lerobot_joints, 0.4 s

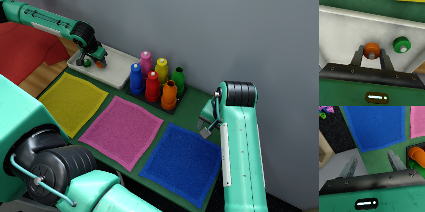R joints 123 90 -112 120 -84 99 -149, 419 -475 211, 1 2 -100, 0 100 2, 77. L joints 74 39 -89 116 63 -86 83, 530 131 39, 21 2 -98, -10 100 0, 40. Torso joints 593. Base. Camera 76 -476 841, 44 26 -86, 56 -83 4
{"right_j1.pos": 122.8, "right_j2.pos": 89.5, "right_j3.pos": -111.7, "right_j4.pos": 120.5, "right_j5.pos": -83.6, "right_j6.pos": 98.6, "right_j7.pos": -148.8, "right_grip.pos": 70, "left_j1.pos": 74.0, "left_j2.pos": 38.7, "left_j3.pos": -88.6, "left_j4.pos": 115.7, "left_j5.pos": 62.9, "left_j6.pos": -85.9, "left_j7.pos": 83.5, "left_grip.pos": 36, "t1.pos": 592.8, "forward.pos": 0.0, "left.pos": 0.0, "turn_left.pos": 0.0}

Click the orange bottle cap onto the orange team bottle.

{"right_j1.pos": 122.8, "right_j2.pos": 89.5, "right_j3.pos": -111.7, "right_j4.pos": 120.4, "right_j5.pos": -83.5, "right_j6.pos": 98.6, "right_j7.pos": -148.8, "right_grip.pos": 70, "left_j1.pos": 78.9, "left_j2.pos": 37.6, "left_j3.pos": -86.0, "left_j4.pos": 117.5, "left_j5.pos": 68.8, "left_j6.pos": -90.3, "left_j7.pos": 84.9, "left_grip.pos": 27, "t1.pos": 592.5, "forward.pos": -0.1, "left.pos": 0.0, "turn_left.pos": 0.0}
